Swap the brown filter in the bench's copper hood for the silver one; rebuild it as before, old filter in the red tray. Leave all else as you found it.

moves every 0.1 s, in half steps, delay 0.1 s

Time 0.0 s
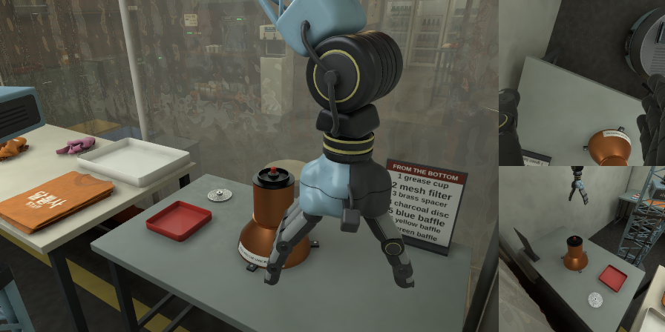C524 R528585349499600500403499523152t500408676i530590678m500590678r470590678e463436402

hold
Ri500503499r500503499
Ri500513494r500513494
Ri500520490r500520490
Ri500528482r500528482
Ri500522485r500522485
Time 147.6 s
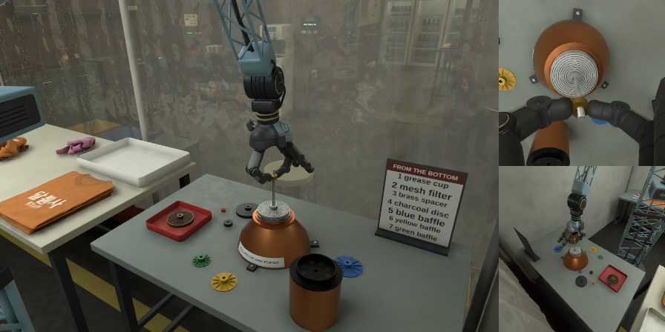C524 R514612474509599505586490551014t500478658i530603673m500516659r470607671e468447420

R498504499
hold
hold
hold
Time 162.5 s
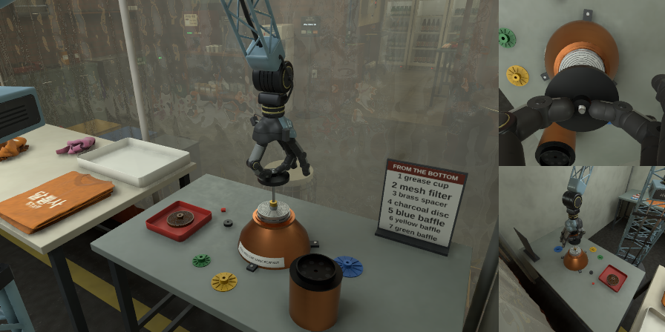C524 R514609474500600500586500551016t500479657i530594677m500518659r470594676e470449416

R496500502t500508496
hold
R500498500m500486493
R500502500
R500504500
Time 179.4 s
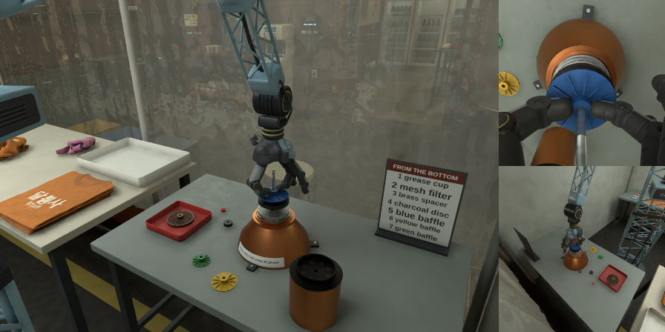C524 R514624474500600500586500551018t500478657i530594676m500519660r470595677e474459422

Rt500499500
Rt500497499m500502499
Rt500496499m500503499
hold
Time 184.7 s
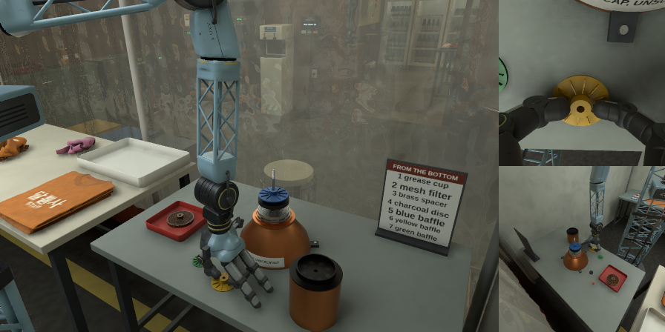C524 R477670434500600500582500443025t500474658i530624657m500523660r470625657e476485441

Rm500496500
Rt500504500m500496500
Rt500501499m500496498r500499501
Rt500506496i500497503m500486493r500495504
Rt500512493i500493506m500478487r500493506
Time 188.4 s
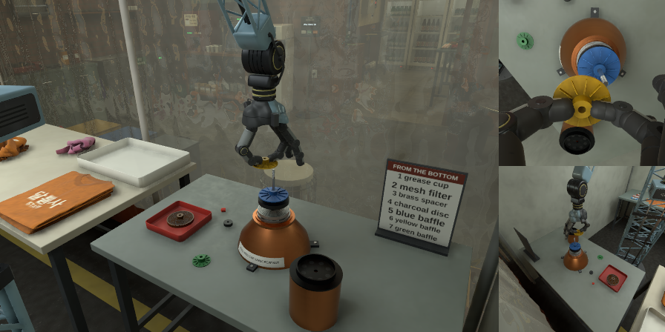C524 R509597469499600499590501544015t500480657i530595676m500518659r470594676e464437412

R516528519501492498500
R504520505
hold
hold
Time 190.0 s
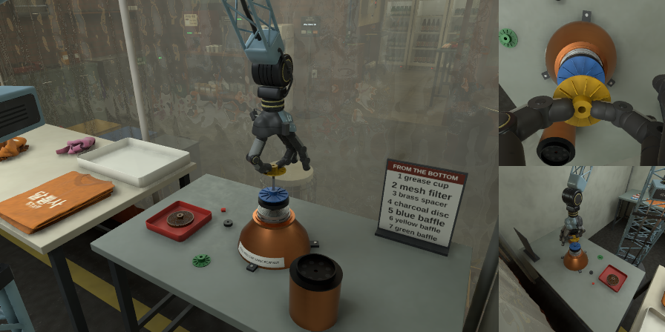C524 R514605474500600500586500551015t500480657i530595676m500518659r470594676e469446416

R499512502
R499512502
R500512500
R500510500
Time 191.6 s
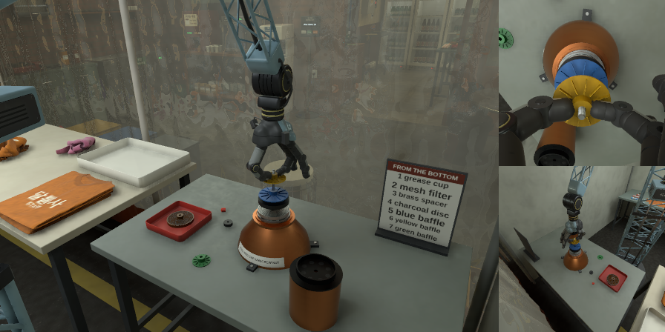C524 R514611474500600500586500551015t500480657i530595676m500518659r470594676e470450418

Rt500511494m500479488
R498500499t500510496m500481490
Rt500509496m500483491
R500500500t500508496
Rt500508496m500484492
R499500502
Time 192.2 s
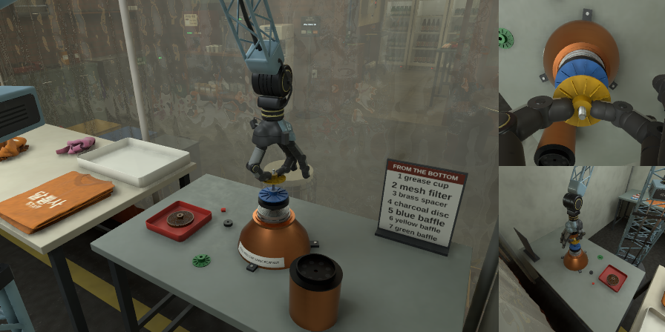C524 R514611474500600500586500551016t500479657i530595676m500518659r470594676e470450418

Rm500485492
hold
R500502500t500508497
R500506500
R500510500
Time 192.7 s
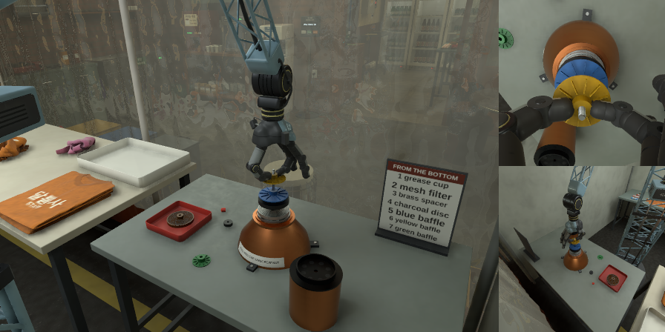C524 R514611474500600500586500551016t500479657i530595676m500518659r470594676e470450418

R500510500
R500510500
R500510500t500508496m500486493
R500510500
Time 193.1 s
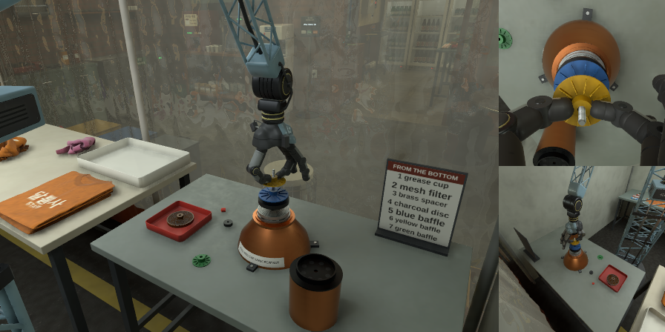C524 R514613474500600500586500551016t500479658i530595676m500518659r470594676e471452418

R499510502
R499510502
R499512502
R500512500
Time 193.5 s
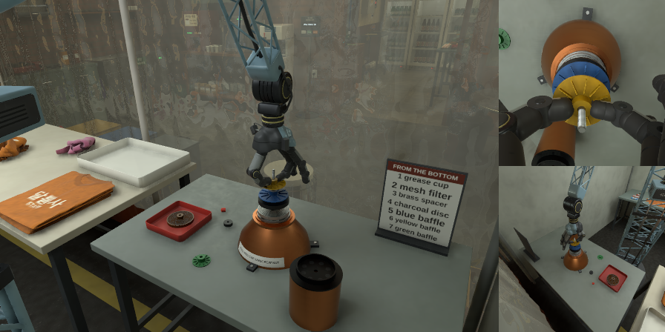C524 R514616474500600500586500551016t500479657i530595676m500518659r470594676e471453419

R498512499
R498512499
R498512499
R500510500
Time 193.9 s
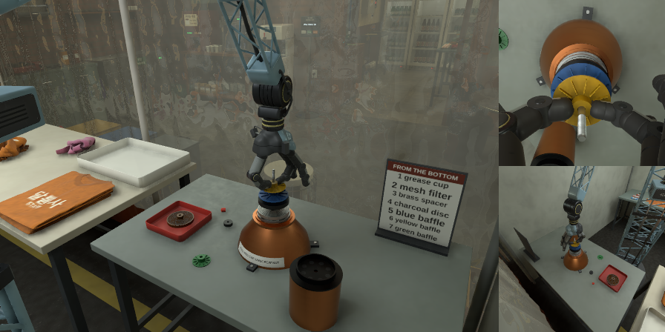C524 R514618474500600500586500551016t500479657i530595676m500518659r470594676e472455420

R500508500
R500506500
hold
hold
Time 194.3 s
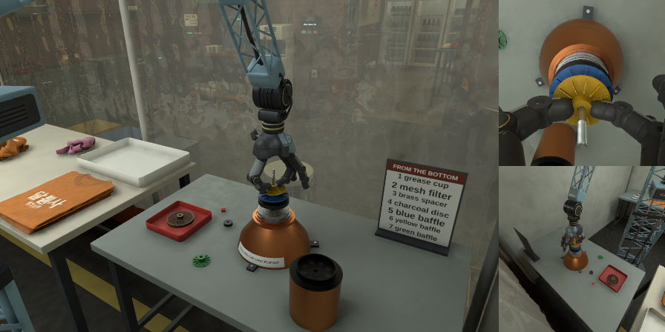C524 R514620474500600500586500551016t500479657i530595676m500518659r470594676e473456421

hold
Rt500505498m500491496
Rt500501499m500498499
Rt500499500m500500499
Rm500500499
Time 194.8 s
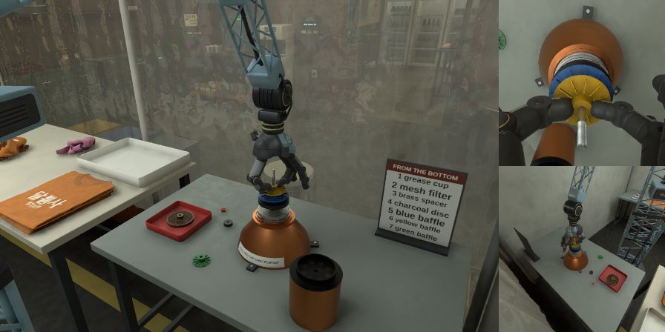C524 R514620474500600500586500551018t500478658i530595676m500519660r470594676e473457421

Rt500499500m500500499
Rt500499500m500501500
Rt500497500m500502500
Rt500497500m500502500
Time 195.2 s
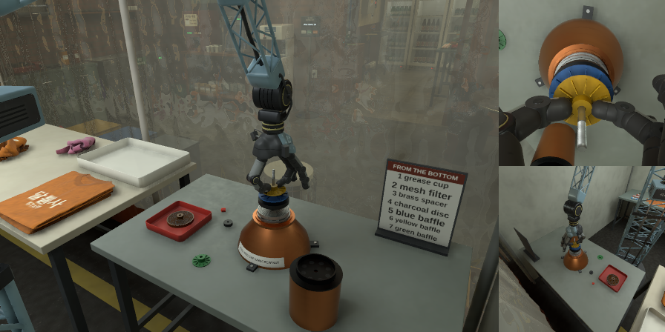C524 R514620474500600500586500551021t500477658i530595676m500521660r470594676e473457421

hold
Rt500499500i500513493m500501500r500514493
R500496500i500520489m500501500r500517491
R500486500r500517490
R498466499i500515490r500516489
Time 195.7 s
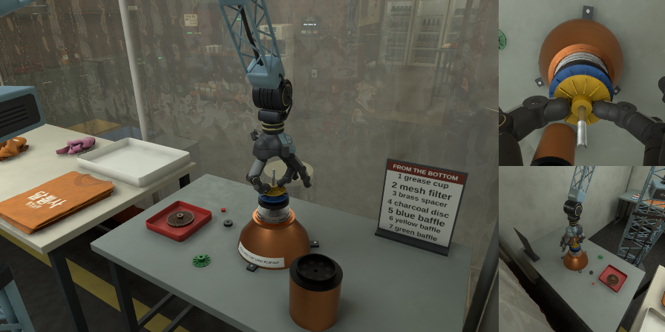C524 R514620474500600500586500551025t500474658i530605671m500523660r470605672e473456421

R498438499i500512491r500514489e485460479
R498416499r500511492e477444472
R496406500500502500500i500505495r500506495e473438472
R484414495499506502500i500502498
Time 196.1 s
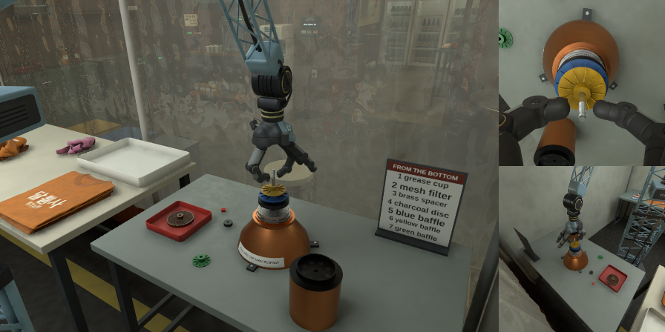C524 R514609474501600500586499551026t500474658i530623659m500523660r470622659e470449417

R461436490499518502500r500501499
R434458481499530502500i500505496
R410474475500542500500
R394482471502548501500i500503497
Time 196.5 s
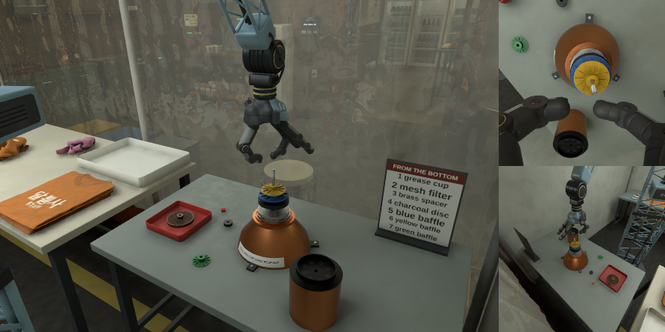C524 R507596472501600500591500541026t500474658i530622659m500523660r470624657e462435416

R390490466501552503500e448438527
R391502467499552502500e453452535
R398526471499554502500e462472554
R410552475499556502500
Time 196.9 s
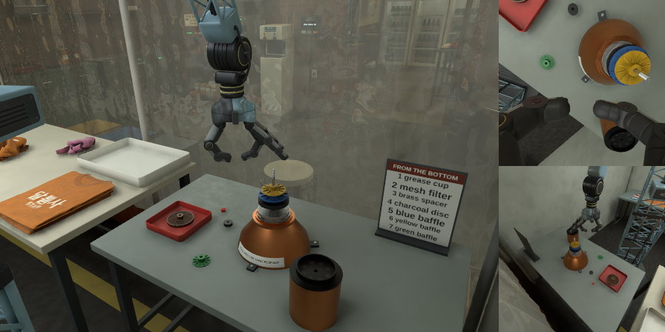C524 R486593466501600500600499507026t500474658i530625656m500523660r470625657e451422422

R433578480499556502500
R453598485499554502500
R465610488499552502500
R467612489500552500500
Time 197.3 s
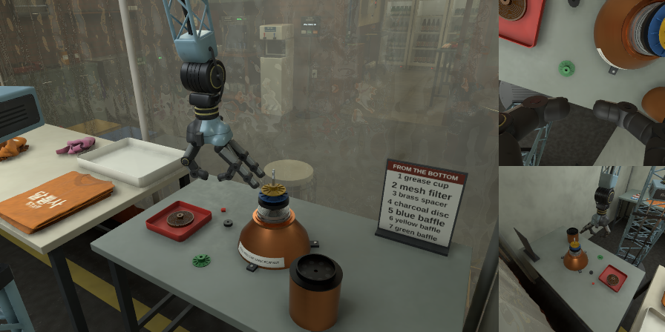C524 R471607461500600500595500468026t500474658i530625656m500523660r470625657e450427439

R467610492500550500500
R467610492501550498500
R469610490501550498500
R469608490500550500500
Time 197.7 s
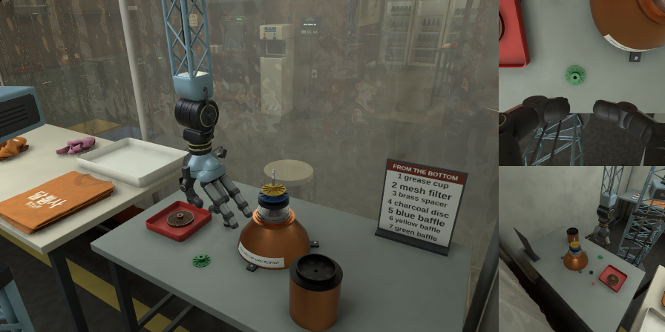C524 R464630459499600500577501437026t500474658i530625656m500523660r470625657e456445454

R471600490498544499500
R478586494498536499500
R485562498501522498500
R494536499e506538513
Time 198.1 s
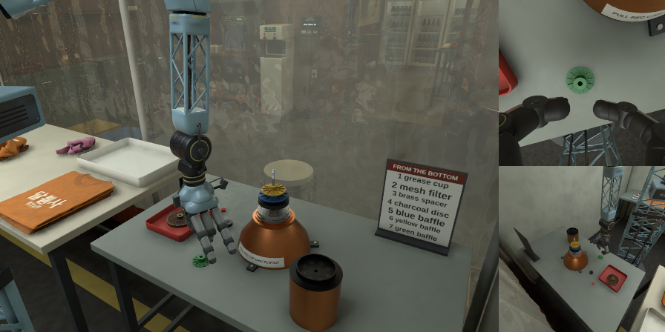C524 R459650458499600499554500416026t500474658i530625656m500523660r470625657e461465462

R497514498e500516512
R497504501500500500500e498504508
Re499500502
R501500498
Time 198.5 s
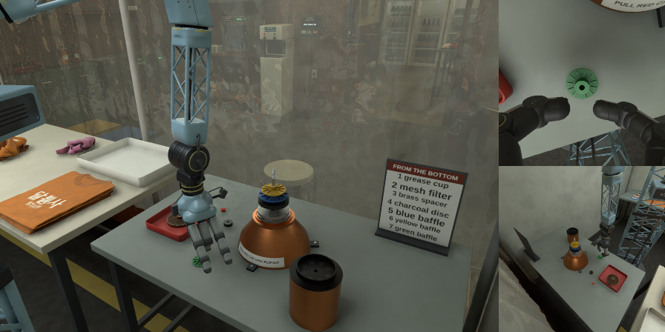C524 R458655458500600500551500414026t500474658i530625656m500523660r470625657e462470464

hold
hold
R500508500
R500520500
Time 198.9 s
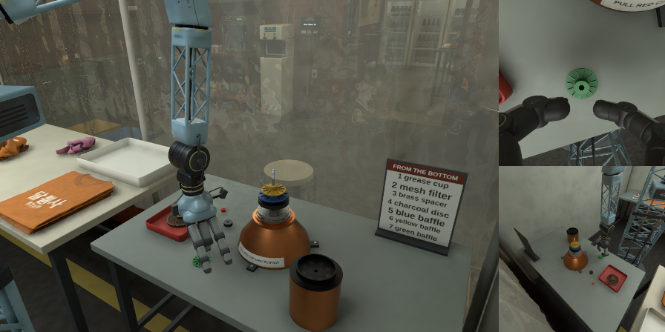C524 R458655457500600500550500414026t500474658i530625656m500523660r470625657e462470464

R501540498
R503554499
R501556498
R500546500
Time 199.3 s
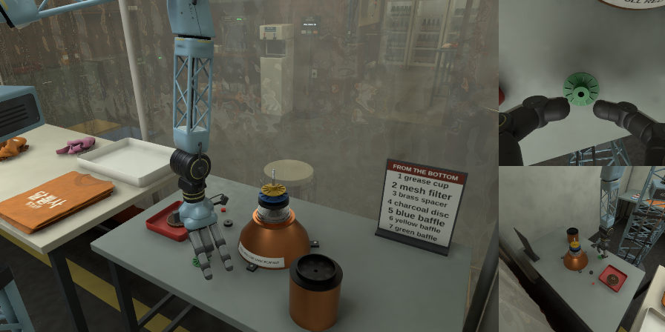C524 R458662457500600500551500414026t500474658i530625656m500523660r470625657e464477464

R500532500
R500522500
hold
hold
